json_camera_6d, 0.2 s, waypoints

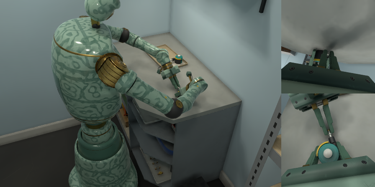R 241 -1 1581, -32 20 93, 88 -31 37, 53. L 225 -44 1617, 43 90 0, 81 -39 44, 9. Base. Camera 1790, -2 -78 -63
{"right": {"position": [0.241, -0.001, 1.581], "rotation": [-0.364, -0.928, 0.078, 0.876, -0.312, 0.368], "gripper": 0.053}, "left": {"position": [0.225, -0.044, 1.617], "rotation": [-0.394, 0.195, 0.898, 0.810, -0.387, 0.440], "gripper": 0.009}, "base": [0.000, 0.000, 0.000]}

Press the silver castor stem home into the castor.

{"right": {"position": [0.241, -0.001, 1.582], "rotation": [-0.365, -0.928, 0.080, 0.875, -0.313, 0.369], "gripper": 0.013}, "left": {"position": [0.229, -0.040, 1.611], "rotation": [-0.391, 0.198, 0.899, 0.812, -0.387, 0.438], "gripper": 0.000}, "base": [0.000, 0.000, 0.000]}
